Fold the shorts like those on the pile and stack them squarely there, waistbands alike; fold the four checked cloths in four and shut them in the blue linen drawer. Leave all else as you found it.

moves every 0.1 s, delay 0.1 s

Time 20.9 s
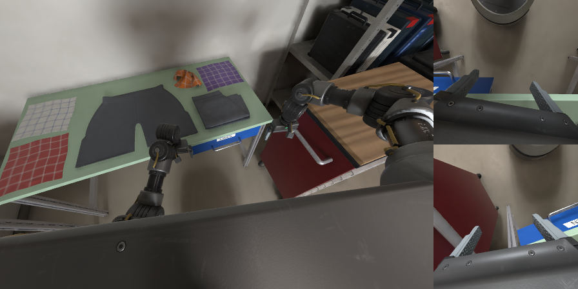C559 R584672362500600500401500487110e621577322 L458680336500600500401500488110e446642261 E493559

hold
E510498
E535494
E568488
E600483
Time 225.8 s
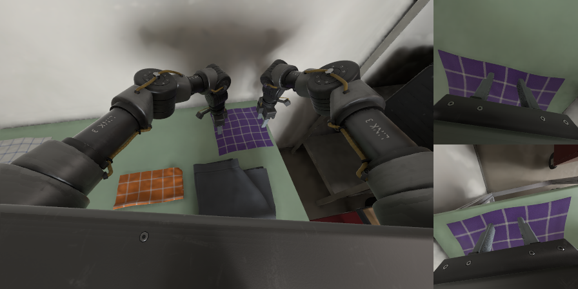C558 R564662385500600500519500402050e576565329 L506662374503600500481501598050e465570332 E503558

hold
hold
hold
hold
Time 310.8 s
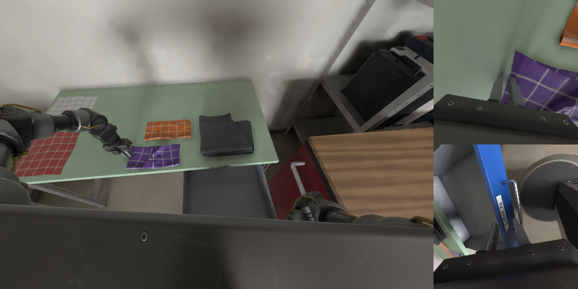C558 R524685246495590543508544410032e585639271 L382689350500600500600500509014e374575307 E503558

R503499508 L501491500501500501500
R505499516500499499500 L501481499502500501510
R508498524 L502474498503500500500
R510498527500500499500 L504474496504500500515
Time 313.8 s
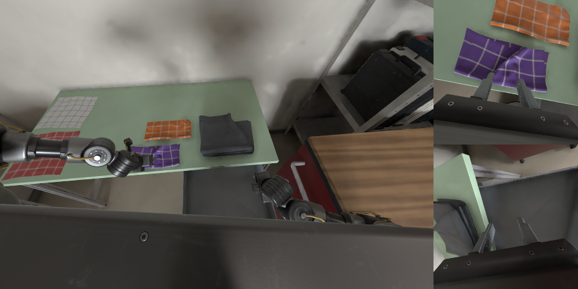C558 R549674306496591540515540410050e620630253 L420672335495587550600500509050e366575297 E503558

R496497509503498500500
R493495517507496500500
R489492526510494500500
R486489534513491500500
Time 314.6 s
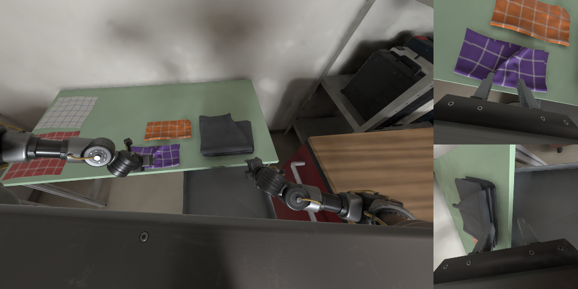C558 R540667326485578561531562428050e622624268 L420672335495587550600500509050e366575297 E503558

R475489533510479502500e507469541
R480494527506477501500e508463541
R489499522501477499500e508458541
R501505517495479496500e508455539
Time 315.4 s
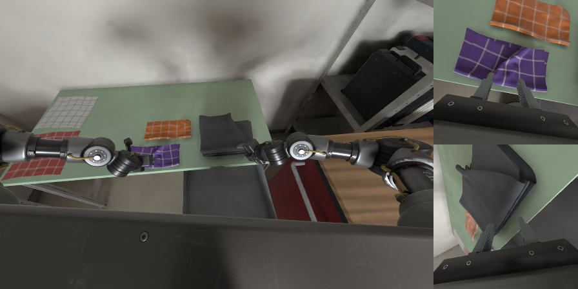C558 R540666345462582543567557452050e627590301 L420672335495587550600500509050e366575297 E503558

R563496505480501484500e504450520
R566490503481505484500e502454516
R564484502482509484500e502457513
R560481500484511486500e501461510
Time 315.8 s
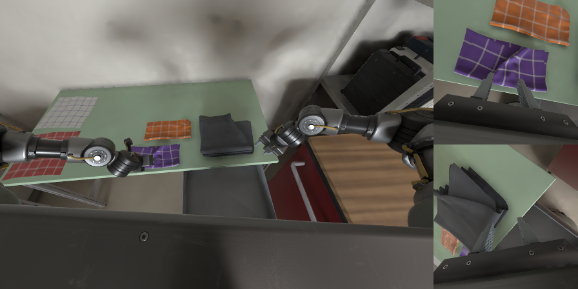C558 R561664346478595524573532440050e629577306 L420672335495587550600500509050e366576297 E503558

R552480498486511487500e501467507
R543481497489510489500e501475504
R531485497492508492500e500481503
R519490498495505495500
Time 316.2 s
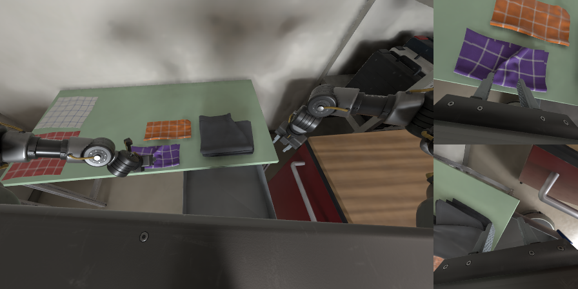C558 R582656346497600509566509425050e630562309 L420672335495587550600500509050e366575297 E503558

R509495499
hold
hold
hold
hold
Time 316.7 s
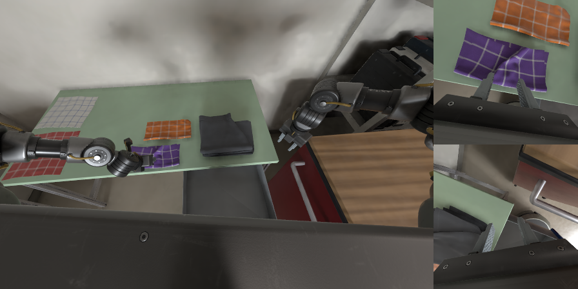C558 R584655345499600507565506424050e630560309 L420672335495587550600500509050e366575297 E503558

hold
L501500501 B500500501
R499500500 L501500501500501500500 B500500502
R498500501 B500500503
R498500502 L501500501 B500500504
R498500502 L502500501 B500500506
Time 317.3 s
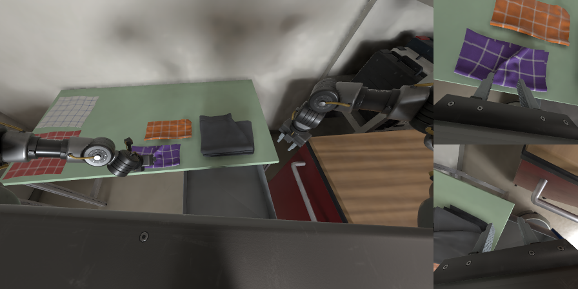C558 R583655346499600507565506424050e629560309 L420672335496587550600500508050e366575297 E503558

R497500501500499500500 L503500502 B500500507
R497500501 L504499503500501500500 B500500508
R497500501 L506499504500502500500 B500500509
R498500502 L507500504 B500500510
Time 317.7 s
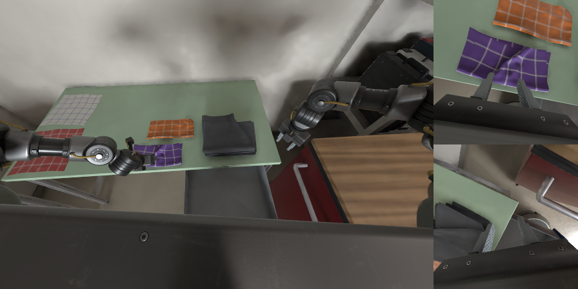C558 R583655346499600507565506424050e629561309 L422672336496587550600500507050e367576298 E503558

R498500502500499500500 L507500505500502500500 B500500511
R498499501 L508500506500502500500 B500500512
R498499501 L509500507500502500500 B500500513
R498500501 L510500507501502500500 B500500514
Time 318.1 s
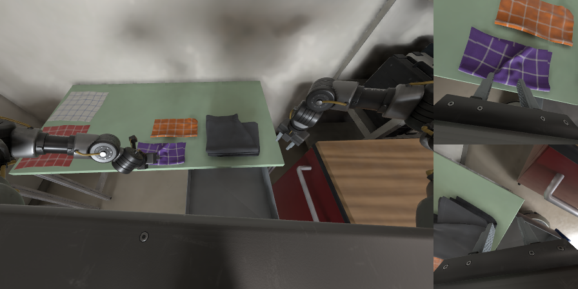C558 R582655347499600507566506425050e627561311 L425672339498587550600500504050e369576301 E503558

R498500502 L511500507500503500500 B500500515
R497500501 L512500507500503500500 B500500515
R498500501500499500500 L513499508500503500500e511498513 B500500516
R498500501 L513499508500503500500 B500500517
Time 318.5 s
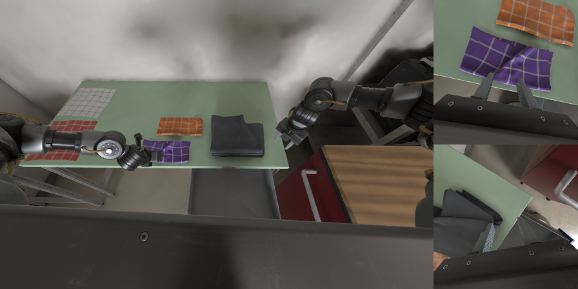C558 R581655347499600507566506425050e627561310 L429672341499587550600500501050e372577304 E503558

R498500501 L515500508500504500500 B500500519
R498500501 L515500508500504500500 B500500520
R497500501 L516500509500504500500 B500500520
L517500510500504500500 B500500520
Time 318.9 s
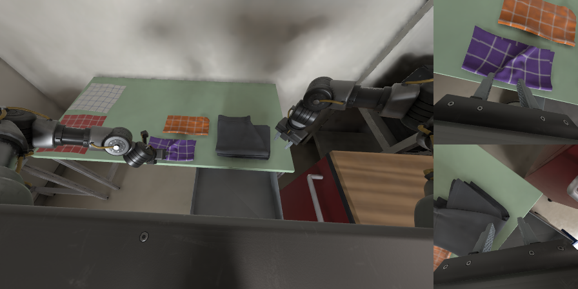C558 R580655348499600507567506426050e627561311 L435672344502587550600500496050e376577309 E503558

L519500510500504500500 B500500521
R499500501500499500500 L519499509500504500500 B500500522
L520499509500504500500 B500500523
R498499501 L520500509500505500500 B500500523
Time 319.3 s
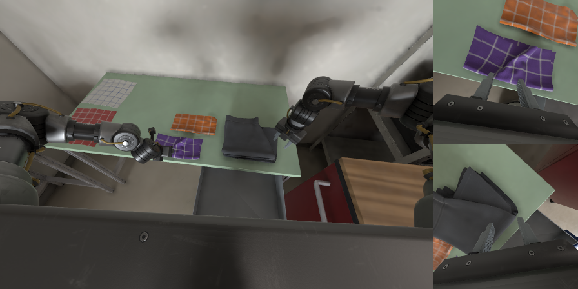C558 R579655348499600507567506426050e626561311 L442672348504587550600500491050e382577314 E503558

L521500509500505500500 B500500523
L522500509500505500500 B500500524
R499500500 L523500509500505500500 B500500524
R499500501 L523500509500505500500 B500500524
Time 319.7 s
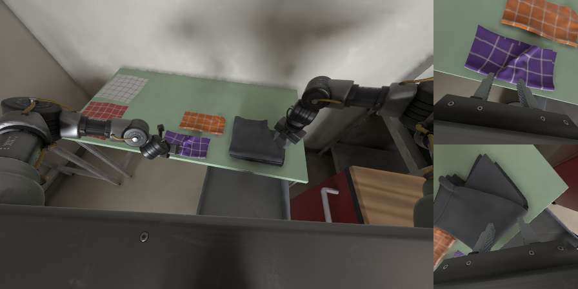C558 R579655348499600507567506426050e626561311 L451672352508587549599500484050e388578318 E503558

L523499509500505500500e519499512 B500500524
L523499508500505500500e520499512 B500500525
R499500500 L524500508500505500500e519500511 B500500525
R499500500500499500500 L525500507500505500500e519501510 B500500526
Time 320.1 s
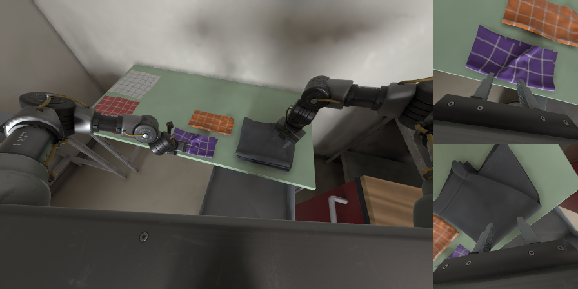C558 R579655349499600507567506426050e626561311 L460672355511587549597500477050e395578323 E503558

L525499507500505500500 B500500526
L525499507500506500500 B500500526
L526499507501506500500 B500500525
L527500506500506500500 B500500525
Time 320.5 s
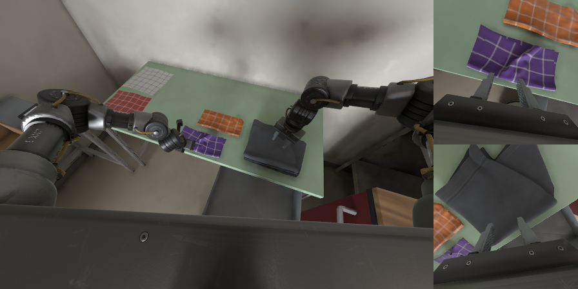C558 R579655349499600507568505427050e624561313 L471672359515587548595501469050e404579326 E503558

L527500505500505500500 B500500525
L526500505500505500500 B500500525
L525500504500505500500 B500500524
L525500503500505500500 B500500524
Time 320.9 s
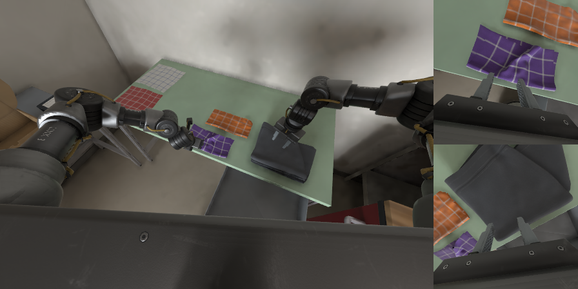C558 R578655349499600507568505427050e625561312 L480672361518587547593501463050e411580329 E503558

R501500499 L525499503500505500500 B500500524
L525499503500505500500 B500500524
L525499502500505500500 B500500523
R501500500500501500500 L525500502500505500500e520499505 B500500523
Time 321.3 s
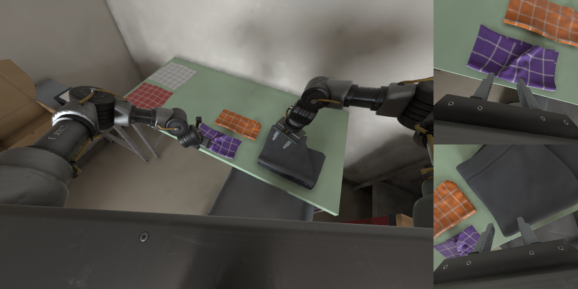C558 R579655349499600507568506427050e626561311 L490672362521587545590501457050e419581331 E503558

L524500501500505499500e519499504 B500500522
R501499499 L523500501500505499500 B500500522
R501499499 L523500500500505500500 B500500521
R501500499 L523500500500505500500 B500500520
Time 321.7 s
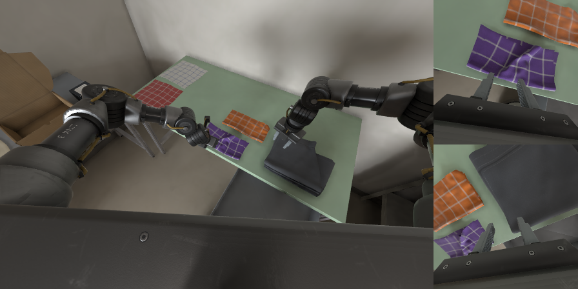C558 R579655348499600506567505426050e626561311 L499672362524587543587500451050e426581332 E503558

R502500499 L523499500500505500500 B500500519
L522499500500504500500 B500500519
R501500499 L521499499500504500500 B500500518
R501500499 L519500499501504500500 B500500518
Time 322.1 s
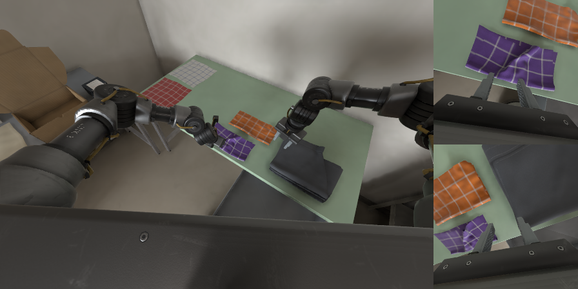C558 R580655348499600507567505426050e626561311 L508672363527587542584500445050e433581333 E503558

R501500498500501500500 L519500499501504500500 B500500517
R502500498 L518500498500504500500 B500500515
R502500498 L518499498500504500500 B500500514
R503500498 L516500498500503500500 B500500514
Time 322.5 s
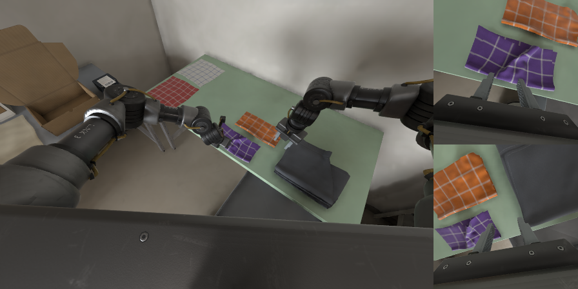C558 R581655348499600507567505426050e627561311 L516672362529587541581501441050e439582333 E503558

L516500498500503500500 B500500513
R502499499500501500500 L514500498500503500500 B500500511
R502499499 L513499498500503500500 B500500510
R503500498 L512500498500503500500 B500500509
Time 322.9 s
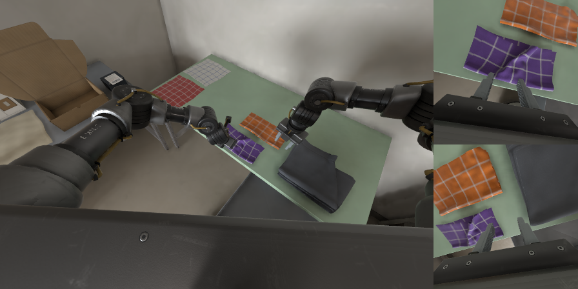C558 R581655347499600506566505425050e627561310 L522672361531587539578501437050e444582333 E503558

R503500498 L511500499 B500500509
R502500498 L510500498500502500500 B500500507
R502500499500501500500 L509499498 B500500506
R502500499 L508499499500502499500 B500500505
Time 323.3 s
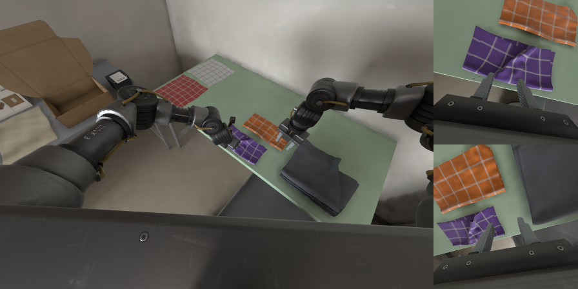C558 R582655346499600507566506425050e628561310 L526672361532587538576501435050e447582332 E503558

R502500498 L507500499 B500500504
R502500498 L505500499500501500500 B500500503
R503500498500501500500 L505500498500501500500
R503500498 L504499499
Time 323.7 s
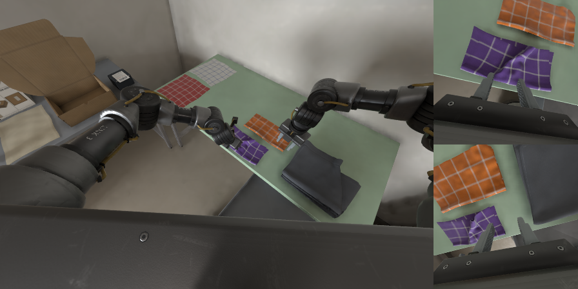C558 R583655346499600507565506424050e629561309 L528672360533587538575500434050e449583332 E503558

R503499498 L503500499500501500500
hold
hold
hold
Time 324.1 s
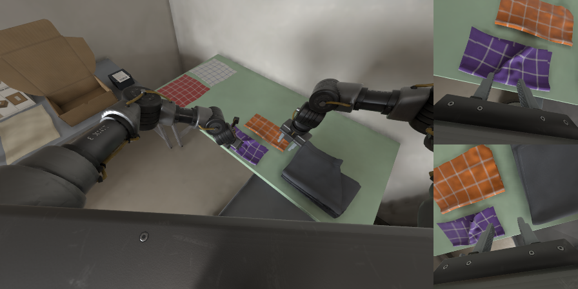C558 R584655345499600507565506424050e629561309 L530672360533587537574500433050e450583332 E503558

R500501500 L500501500
R500507500e500508500 L500507500e500508500
R500516500e500516500 L500516499e500516500
R500523500e500523500 L500523500e500523500
R500523500e500523500 L500522501e500523500
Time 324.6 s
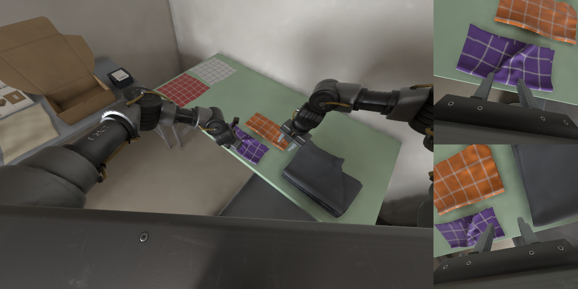C558 R584655345499600506565506424050e629560309 L530673360533587537574500433050e450582332 E503558

R500517500e500518500 L500518500e500518500
R500508500 Le500510500
hold
hold
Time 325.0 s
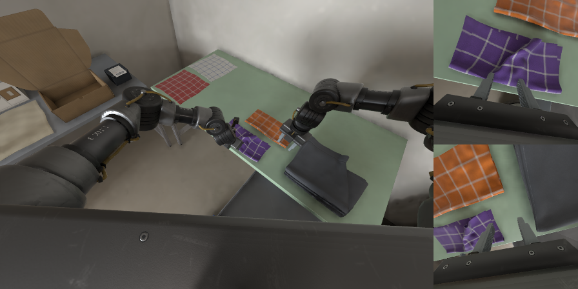C558 R584655345499600506565506424050e629561309 L530672360533587537574500433050e450583331 E503558

hold
hold
R497501506
R494502513499499500500
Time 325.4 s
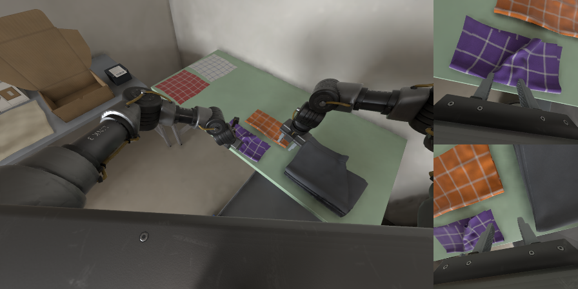C558 R584655346499600506565506424050e629561309 L530672360533587537574500433050e450583332 E503558

R490502518 L499500499
R489503520499498500500
R488504522499498499500
R488505523 L499500499500501500500
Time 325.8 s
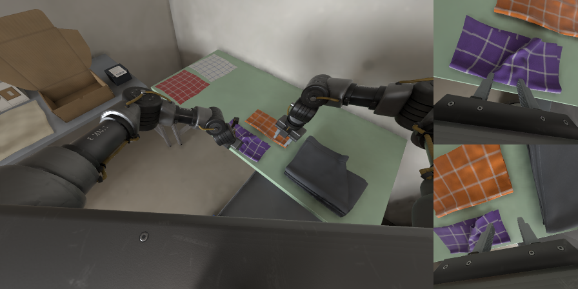C558 R580656354499600505566504425050e622562314 L529672360533587537574500433050e450583332 E503558

R486506523499498500500
R485507524499498500500 L499500499
R483508525498498500500
R482509525498498499500 L500501499
